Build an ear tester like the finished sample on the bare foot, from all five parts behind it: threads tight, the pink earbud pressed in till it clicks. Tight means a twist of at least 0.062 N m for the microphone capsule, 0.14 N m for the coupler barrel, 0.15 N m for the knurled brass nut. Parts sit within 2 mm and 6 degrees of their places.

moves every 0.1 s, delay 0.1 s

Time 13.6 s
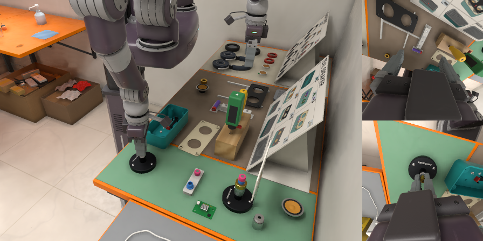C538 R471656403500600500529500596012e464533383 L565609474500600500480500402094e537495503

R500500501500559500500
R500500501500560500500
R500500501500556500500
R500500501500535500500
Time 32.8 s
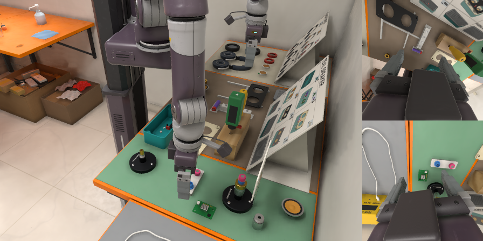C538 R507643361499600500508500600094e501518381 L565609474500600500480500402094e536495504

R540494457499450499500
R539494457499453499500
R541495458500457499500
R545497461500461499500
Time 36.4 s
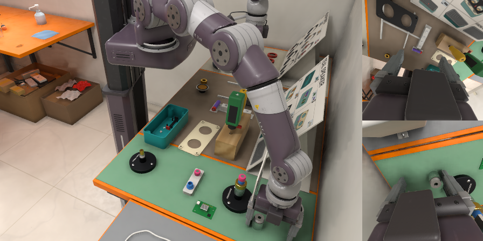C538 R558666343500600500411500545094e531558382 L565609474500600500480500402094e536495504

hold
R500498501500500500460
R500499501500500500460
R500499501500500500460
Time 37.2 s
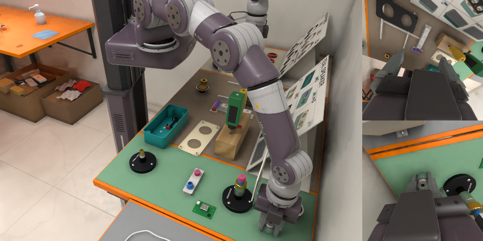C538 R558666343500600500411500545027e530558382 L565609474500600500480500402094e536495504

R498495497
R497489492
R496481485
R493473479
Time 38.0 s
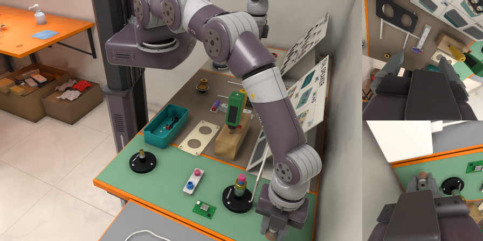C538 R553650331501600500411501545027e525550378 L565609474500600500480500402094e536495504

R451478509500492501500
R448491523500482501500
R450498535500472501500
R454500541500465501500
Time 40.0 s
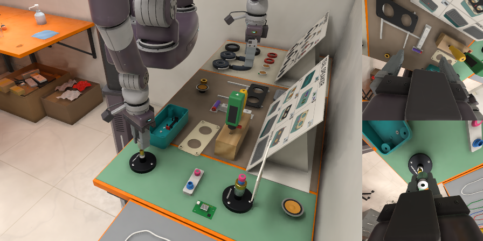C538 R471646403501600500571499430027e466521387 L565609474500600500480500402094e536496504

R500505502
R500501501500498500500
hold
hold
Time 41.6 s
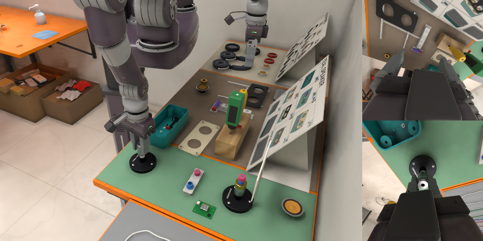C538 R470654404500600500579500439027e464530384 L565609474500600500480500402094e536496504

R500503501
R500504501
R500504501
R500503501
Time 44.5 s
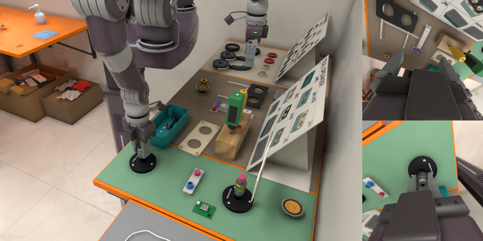C538 R471657404500600500429500571027e464533384 L565609474500600500480500402094e536496504

R499499501499560500500e499502496 Le500500501
R499500501499560500500
R499500501500560500500
R499500501499560500500
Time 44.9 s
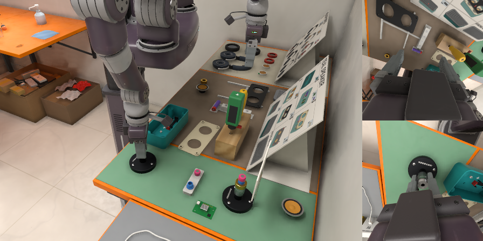C538 R471657403500600500511500599027e464533383 L565609474500600500480500402094e536496505

R499500501499560500500
R499500502500560500500
R499500502500557500500
R499500502500535500500
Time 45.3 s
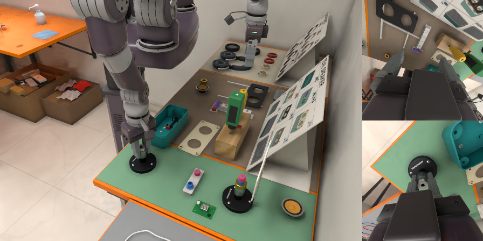C538 R471657403500600500585500553027e464533383 L565609474500600500480500402094e536496504

R499500502500512500500
hold
hold
R499499501
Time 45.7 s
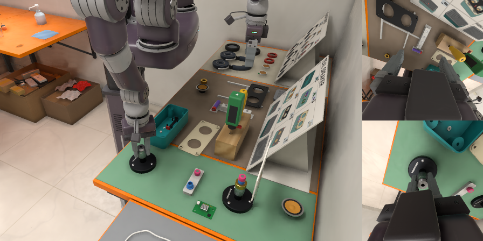C538 R471657403500600500597500524027e464533383 L565609474500600500480500402094e536496504

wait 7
R500499501500497500515
R500500501500482500509
R499500502500464500500
R499500502500451500500
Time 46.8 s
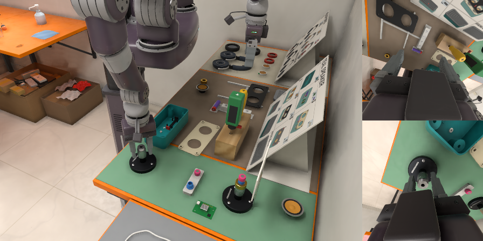C538 R471657403500600500594500535042e464533383 L565609474500600500480500402094e536496504

R500499501500444500500
R500499501500441500500
R500499501500440500500
R500499501500441500500
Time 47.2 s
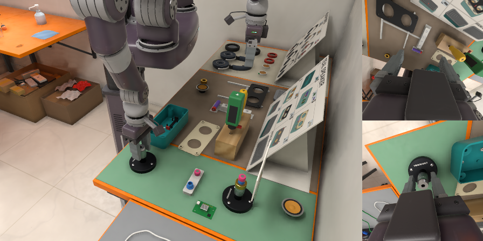C538 R470657404500600500540500592038e464533383 L565609474500600500480500402094e536496504

R500499501500440501500
R500499501500441501500
R500499501500441500500
R500499501500440500500
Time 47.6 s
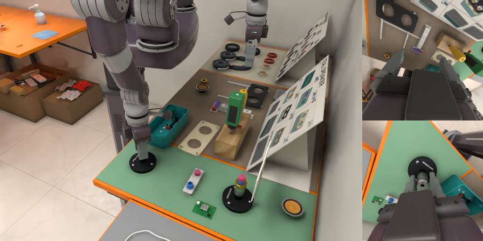C538 R470657404500600500454500589036e464533384 L565609474500600500480500402094e536496504

R500500501500440500500
R500500500500440501500
R500499501500440501500
R500499501500440501500
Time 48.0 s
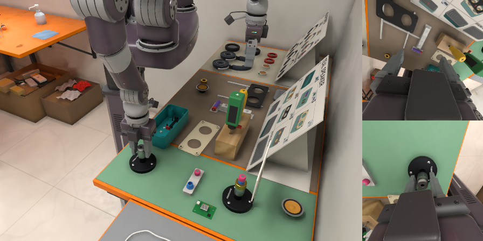C538 R470657404500600500400500508036e464533384 L565609474500600500480500402094e536496504

R500499501500440500500
R500499501500440500500
R500499501500440501500
R500499501500440501500
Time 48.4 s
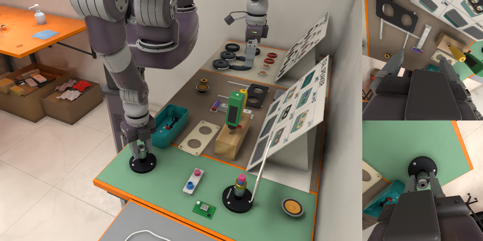C538 R470657404501600500432500427036e464533384 L565609474500600500480500402094e536496504

R500499501500441501500
R500500501500440501500
R500500501500445501500
R500499501500464500500
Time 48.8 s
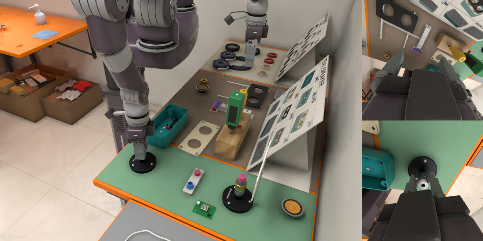C538 R471657404500600500503500400036e464533384 L565609474500600500480500402094e536496504

hold
hold
hold
hold
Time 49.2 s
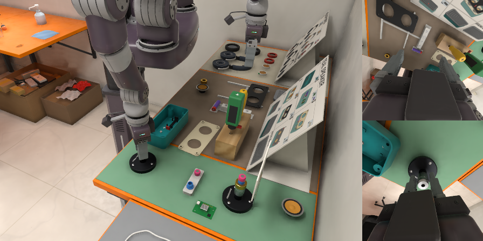C538 R471657404500600500534500406036e464533384 L565609474500600500480500402094e536496504

R500499501500500500500
R500500501
R501500500
hold
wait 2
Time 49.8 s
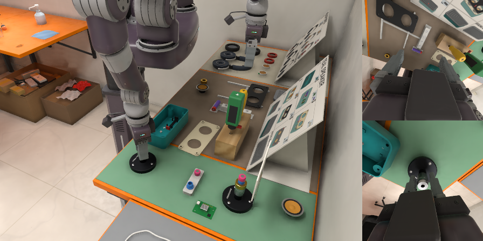C538 R471657403500600500534500406036e465533384 L565609474500600500480500402094e536496504

R499499501500516500464e499502496 Le500501500
R499499501500534500500
R500500501500548500500
R500500500500556500500
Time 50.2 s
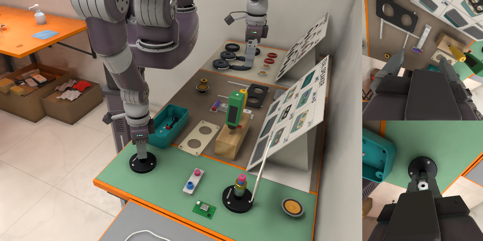C538 R471657404500600500510500401027e464534383 L565609474500600500480500402094e536496505

R500500500499559500500
R500500501499560500500
R500500501499560499500
R500500501499559499500
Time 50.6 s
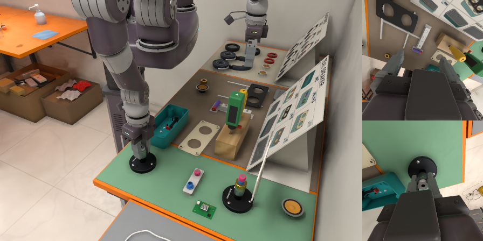C538 R471657403500600500424500436027e464534383 L565609474500600500480500402094e536496505

R500500501500560499500
R500500501500560499500
R500500501500560500500
R500500501500560499500
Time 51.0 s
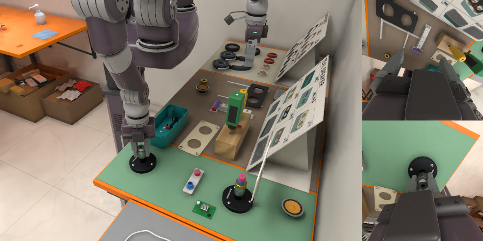C538 R471657403500600500400500508027e464534384 L565609474500600500480500402094e536496505

R500500501500560499500
R500500501500561499500
R500500501500561499500
R500500501499559500500
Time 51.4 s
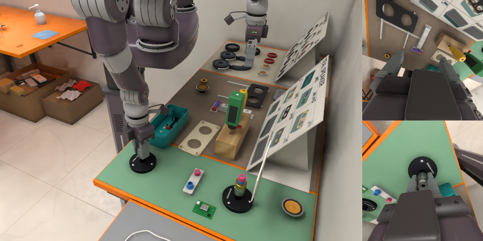C538 R470657403500600500444500583027e464533384 L565609474500600500480500402094e536496505

R500500501499560500500
R500500501499559499500
R501500501499560499500
R501500501500560500500
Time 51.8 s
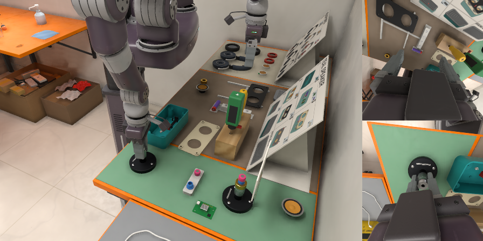C538 R470657404500600500530500595027e464534384 L565609474500600500480500402094e536496505

R501500501500560500500
R501500501499556500500
R500500501500535500500
R500500501500512500500
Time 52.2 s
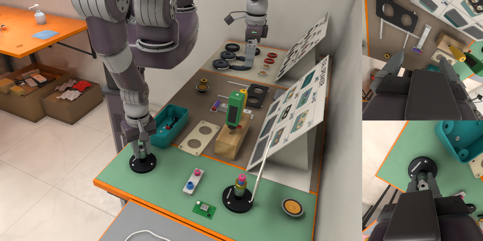C538 R470657404500600500595500532027e464534384 L565609474500600500480500402094e536496505

hold
hold
R500500501500484500514
R500500501500466500509e500501497
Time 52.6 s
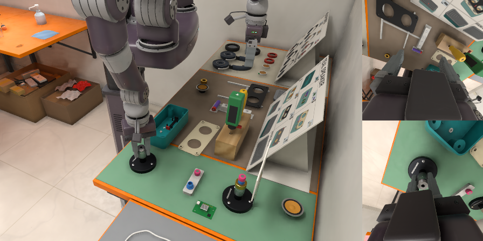C538 R471657404500600500596500528027e464534384 L565609474500600500480500402094e536496505

R500499501500453500500
R500499501500445500500
R500499501500441500500
R500499501499439500500
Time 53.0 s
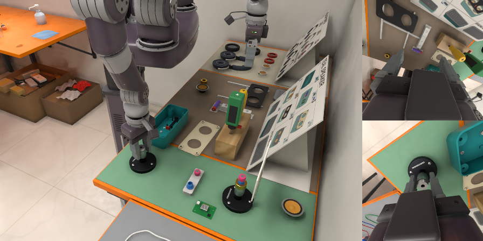C538 R471657404500600500560500580036e464534383 L565609474500600500480500402094e536495504

R500499501500440500500
R500499500500440501500
R500499500500440501500
R500499501500440500500
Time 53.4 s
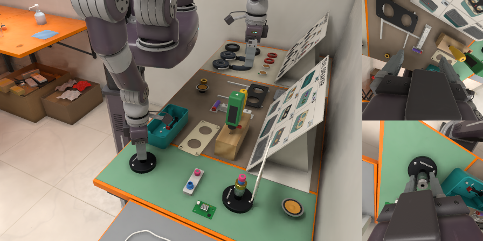C538 R471657404500600500463500593036e465534384 L565609474500600500480500402094e536495504

R500499501500441500500
R500500501500441501500
R500500501500441501500
R500499501500440500500
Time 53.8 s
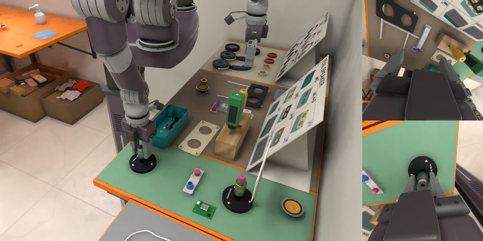C538 R471657404500600500409500541036e464534384 L565609474500600500480500402094e536495504

R500499501500440500500
R499499501500440501500e500501496 Le500501500
R499499501500440501500
R500499501500440501500
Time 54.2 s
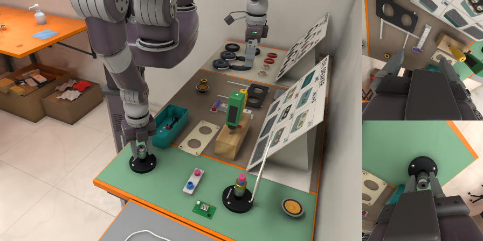C538 R471657404500600500411500453036e464534384 L565609474500600500480500402094e536496504

R500499501500441501500
R500499501500441501500
R500499501500441500500
R500500500500444500500
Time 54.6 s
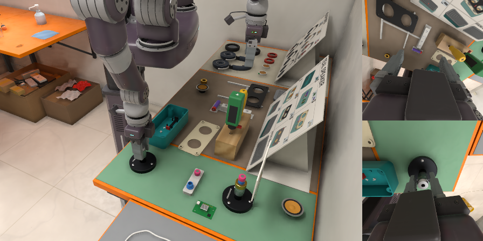C538 R470657404500600500480500402036e464534383 L565609474500600500480500402094e536496504

R500500500500465500500
R500499501
R500499501500498500500
hold
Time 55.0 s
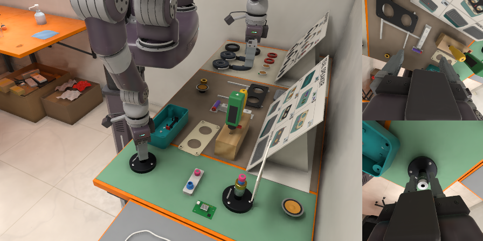C538 R471657403500600500534500406036e464534383 L565609474500600500480500402094e536496504

hold
R500499501499517500464
R500499501499534500500
R500499501500547500500
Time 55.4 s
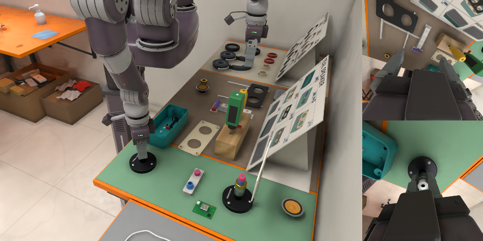C538 R471657403500600500518500402027e464534383 L565609474500600500480500402094e536496504

R500499501500555500500
R500499501500559500500
R500499501500560499500
R500499501500560499500
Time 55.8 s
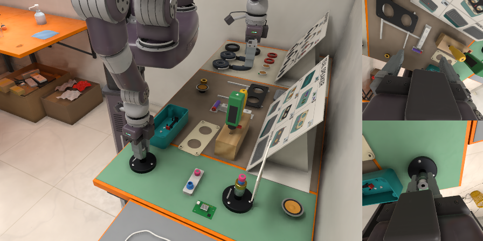C538 R471657403500600500440500420027e465534383 L565609474500600500480500402094e536496504

R500499501500560500500
R500499501500560500500
R500499501500560499500
R500499501499559499500
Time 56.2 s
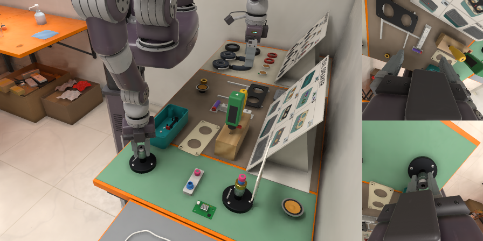C538 R471657403500600500400500508027e464534384 L565609474500600500480500402094e536496504

R500499501499560500500
R500499501500560499500
R500499501500560499500
R500499501500559500500
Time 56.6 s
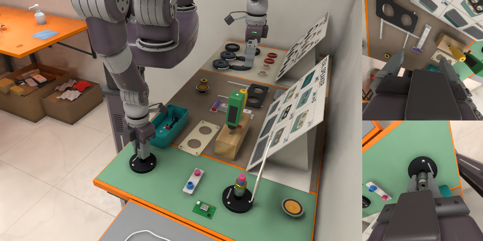C538 R471657403500600500444500583027e464534384 L565609474500600500480500402094e536496504

R500499501499560500500
R500499501499560500500
R500499501499560499500e498501497 Le500501500
R500499501499560499500
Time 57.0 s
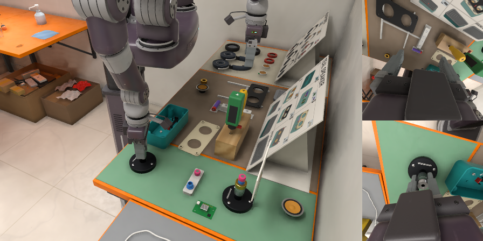C538 R471657404500600500518500598027e465534384 L565609474500600500480500402094e536496504

R500499501499560500500
R500499501500560500500
R500499501500556500500
R500499501500536500500
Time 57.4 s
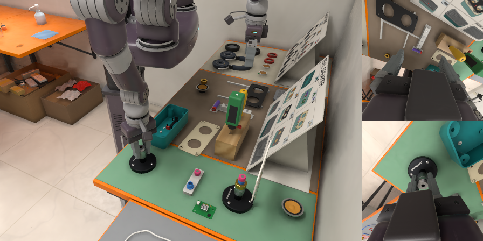C538 R471657404500600500588500548027e464534383 L565609474500600500480500402094e536496505

R500499501500513500500
hold
hold
R500499501500484500515
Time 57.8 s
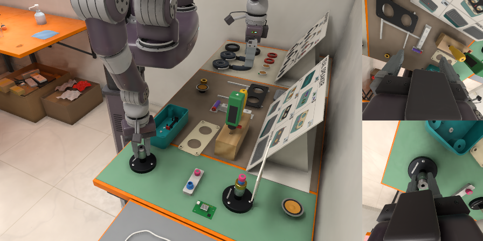C538 R471657404500600500596500528027e464534383 L565609474500600500480500402094e536496505

R500499501500466500509
R500499501500453500500
R500499501500445500500
R500500501500440500500
